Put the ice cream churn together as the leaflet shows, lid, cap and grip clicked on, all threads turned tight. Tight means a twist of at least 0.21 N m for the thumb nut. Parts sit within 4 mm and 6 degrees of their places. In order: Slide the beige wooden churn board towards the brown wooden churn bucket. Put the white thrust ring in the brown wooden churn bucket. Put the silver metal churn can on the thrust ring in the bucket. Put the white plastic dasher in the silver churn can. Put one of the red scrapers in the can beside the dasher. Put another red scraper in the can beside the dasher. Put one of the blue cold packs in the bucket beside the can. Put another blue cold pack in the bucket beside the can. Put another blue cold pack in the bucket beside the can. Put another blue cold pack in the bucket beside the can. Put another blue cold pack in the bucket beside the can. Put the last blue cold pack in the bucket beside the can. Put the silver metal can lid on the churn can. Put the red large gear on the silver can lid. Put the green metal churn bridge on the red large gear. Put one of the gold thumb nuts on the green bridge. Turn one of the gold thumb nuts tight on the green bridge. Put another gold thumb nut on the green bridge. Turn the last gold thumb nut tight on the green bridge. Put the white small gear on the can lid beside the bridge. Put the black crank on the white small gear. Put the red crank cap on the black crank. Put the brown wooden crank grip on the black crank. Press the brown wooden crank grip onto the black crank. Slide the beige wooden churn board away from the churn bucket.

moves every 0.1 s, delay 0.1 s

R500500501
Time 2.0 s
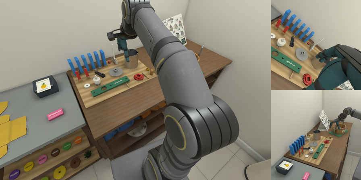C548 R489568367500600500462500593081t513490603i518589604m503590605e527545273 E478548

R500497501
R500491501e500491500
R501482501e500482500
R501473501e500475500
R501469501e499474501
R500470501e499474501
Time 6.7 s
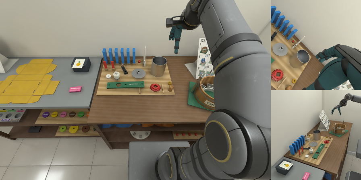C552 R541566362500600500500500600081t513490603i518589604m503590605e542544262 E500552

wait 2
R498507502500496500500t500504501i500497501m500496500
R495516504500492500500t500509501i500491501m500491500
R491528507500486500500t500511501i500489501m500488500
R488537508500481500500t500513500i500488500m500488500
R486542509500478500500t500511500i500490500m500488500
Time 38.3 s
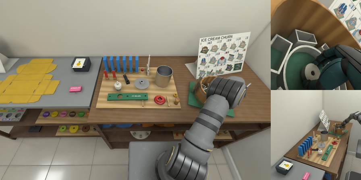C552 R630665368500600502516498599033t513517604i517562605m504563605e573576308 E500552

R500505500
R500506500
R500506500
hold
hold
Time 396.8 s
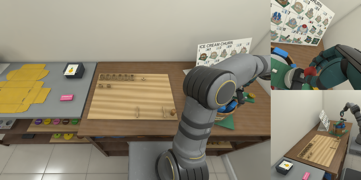C552 R633606344503600496563501577014t513526604i520554605m505552605e544553295 E500552

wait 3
R500500501
hold
hold
R500501501
R500503501499500499500
R500505501
R500506501498500498500
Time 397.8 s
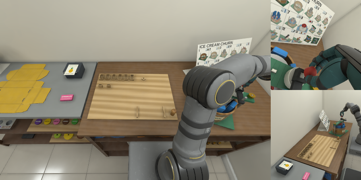C552 R633607344504600495564501577014t513526604i520554605m505552605e544553296 E500552

R500506501
R500505501
R500505501499500500500
R500505500
R500505500
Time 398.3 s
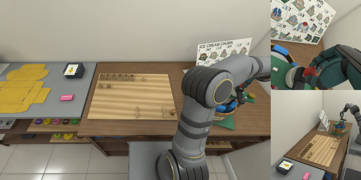C552 R633609344505600494564502577014t513526604i520554605m505552605e544554297 E500552

R500505500
R500505501
R500506501
hold
R500503500
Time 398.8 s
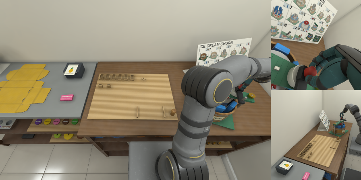C552 R633612344505600493564502577014t513526604i520554605m505552605e544554297 E500552

Rt501514495i498492498m500495498
Rt501516494i498491497m500494497
hold
hold
R500504501t503524490i498486496m500489496
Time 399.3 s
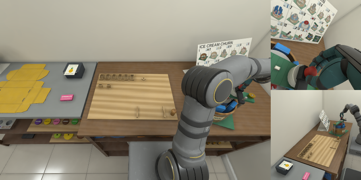C552 R633612344505600493564502577014t513527604i520554604m505553604e544554297 E500552

R500506501t504530486i497483494m499486494
R500508501t504530485i497483493
R500509500t504530485i497483493m499485493
hold
hold
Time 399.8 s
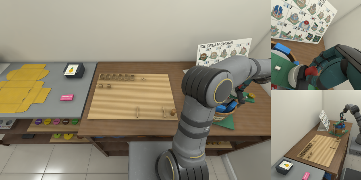C552 R634613344506600494564501577013t512528603i519553604m505552604e544554297 E500552

hold
R500503500t502516494i499491497m500492497
R500496500t500500499i500499500m500499500
R500482501t500499500i500501500m500501500
R500469501t500499500i499502500m500502500
R500471500t500499500i499502500m500502500
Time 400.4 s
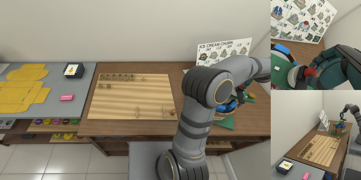C552 R633609344505600493564502577017t512525604i520555605m505554605e544554296 E500552

R500483500t500499500i500502500m500503500
Rt500493500i500506500m500507500
Ri501505500
hold
Rt501497500
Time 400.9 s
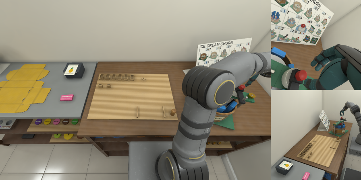C552 R633604344505600493564502577029t512519604i520561605m505561605e544553295 E500552

Rt501498501 B499500500
B492499500
Rm501501500 B480497500
B466495500
B453494500
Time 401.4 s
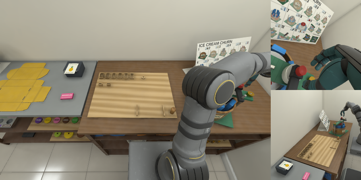C552 R633604344505600493564502577033t513516605i520561605m505562605e544553296 E500552

B443493500
B438492500
B436492500
B438492500
B444493499
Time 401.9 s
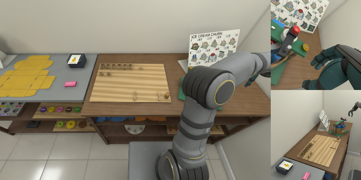C552 R633604344505600493564502577033t513516605i520561605m506562605e543553299 E500552

B454494499
B467496500
B481497500
hold
hold
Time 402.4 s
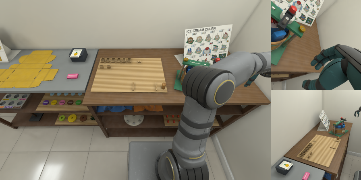C552 R633603344505600493564502577033t513516605i520561605m506562605e544553297 E500552

hold
hold
hold
hold
hold
R491505505t500494500i500506501m500505501
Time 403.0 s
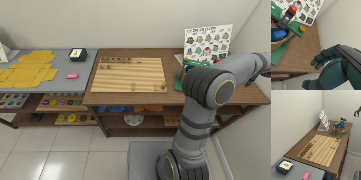C552 R633604344505600493564502577033t513516605i520561605m506562605e544553296 E500552

R480511511500499500500i500507501m500506501
R465519520501498501500i500506500m500505500
R455524526501497501500t500497500
R449528529501496501500
R446529530501496501500e472502499
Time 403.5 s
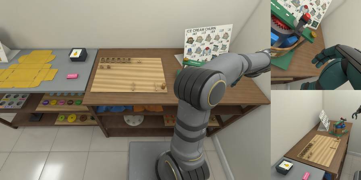C552 R623609349505600494562502578045t513511605i520568605m506568605e538552294 E500552

R446529530501496502500e472505501
R446529530501497502500
R446530530501497501500
R446530530501497501500
R447530530501496501500
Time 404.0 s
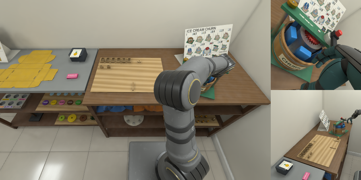C552 R597623364503600496558501582046t513510605i520569605m506568605e526554294 E500552

R447529531502496502500
R447529530502496502500
R447529530e476518509
R447529530501497501500e475521511
R446530530501496501500e475523511
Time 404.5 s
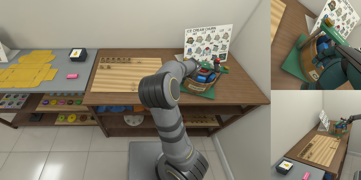C552 R574636377502600498554501584046t513510605i520569605m506568605e517560297 E500552

R447530530502496501500
R450530528502496502500
R465527520
R481523511
R494514504
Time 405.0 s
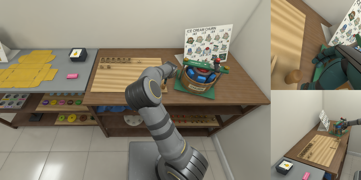C552 R553649388500600500549500587046t513510605i520569605m506568605e508570301 E500552

R499507501
R501501500500500500500
hold
hold
R501500500
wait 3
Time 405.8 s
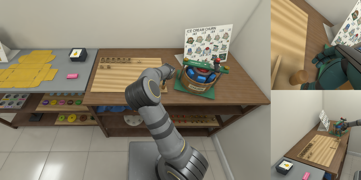C552 R553652389500600500549500587046t513510605i520569605m506568605e507571303 E500552

R501500500
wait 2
R501509500
R502518500
R502524501
R501523501
R500521501
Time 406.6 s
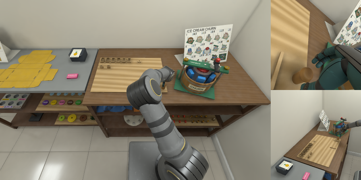C552 R553658389500600500549500587046t513510605i520569605m506568605e508573305 E500552

R501519500
R501514500
Re500503502
hold
hold
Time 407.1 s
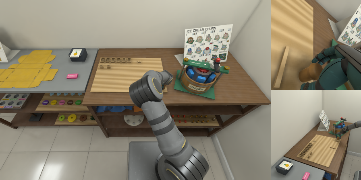C552 R553664389500600500549500587046t513510605i520569605m506568605e510575307 E500552

hold
Rt500503500i500497500m500497500
Rt500509500i500492500m500492500
Rt500512500i500488500m500488500
Rt500512500i500488500m500488500
Rt500503500i500497500m500497500
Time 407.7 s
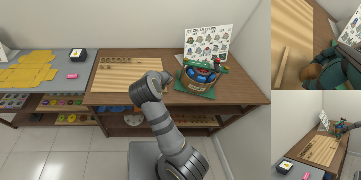C552 R553664389500600500549500587032t513517605i520562605m506561605e510575307 E500552

Rt501507498i500497499m499497499
Rt501514495i499494498m499494497
Rt502522493i499489497m499489496
R501499500
R501494500t501518494
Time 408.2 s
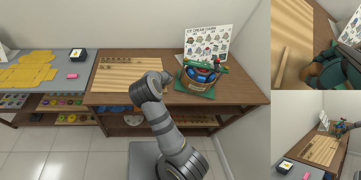C552 R553664389500600500549500587018t513525604i521556605m505555604e510575307 E500552

R501489500i498489497
R500485500
R501485500t501511497i498493498m500494498
R501489500
hold
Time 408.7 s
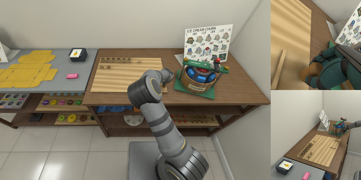C552 R553659389500600500549500587018t512525604i521555605m505555605e509574306 E500552

hold
hold
R508492496
R516483492
R529470486
R537462482
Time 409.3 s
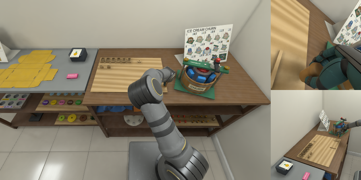C552 R554657388500600500549500587018t512524604i520555605m505555605e510571304 E500552

R543456479500500501500e521472484
R544454478e521474483
R545454479e521477483
R545454479500500500500t502515496i498492498m501493498e521479484
R545454479t501512496i498493498m501494498e520482485
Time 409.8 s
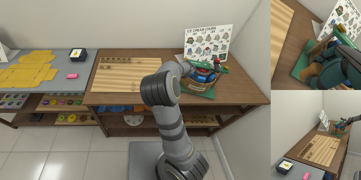C552 R570640380499600501549500587018t512524604i520555605m505555605e519560298 E500552

R545453479501500500500t501513496e519484486
R544454478t501512496e519487488
R545454478500500501500e520489490
R544454479t501514496i499492498e521491492
R545455481500500501500t501513496i499493498e522494497
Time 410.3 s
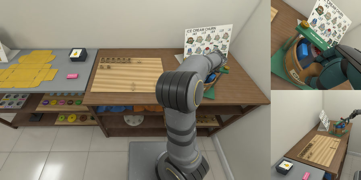C552 R591618370499600501549499587018t513524604i520556605m505555605e528553292 E500552

R547458492e525502509
R549464506e529511523
R547476526t501514496i499492498e534523538
R542489540e538531543
R532500540t502516495i498491498m500493497e535531536
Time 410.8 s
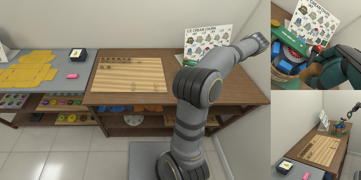C552 R612600369498600501549500587018t512524604i520555605m505555605e539555298 E500552

R522506531t502518494i498490497m499492496
R511505518t502519494m499491496
hold
Rt502512496i498493498m501495498
hold
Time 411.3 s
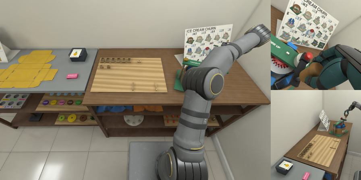C552 R621601380498600501549500587017t512525604i520555605m504554604e550564308 E500552

R500500500501500500500
Ri499493498
hold
hold
R501502499501500500500
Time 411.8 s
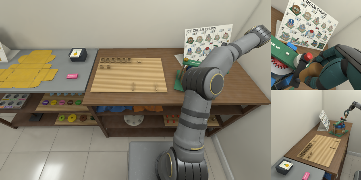C552 R621601381498600502549499587018t513524604i520555605m506554604e550564308 E500552

R501504498502500500500
R501505498503500500500
R501505499
R501505500
R501506500
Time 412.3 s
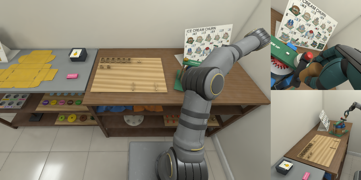C552 R621603380498600505549497587018t513524604i520555605m506554604e549563307 E500552

R500506500
R500506500
R500506500
R500507500
R500507500
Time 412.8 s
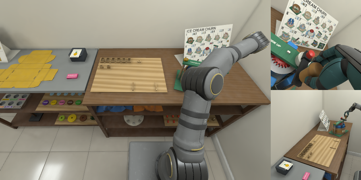C552 R621606380498600505549497587018t513524604i520555605m506554604e549563307 E500552

R500507500
R500507500
R500507500t500513497
R500507501
R500506501
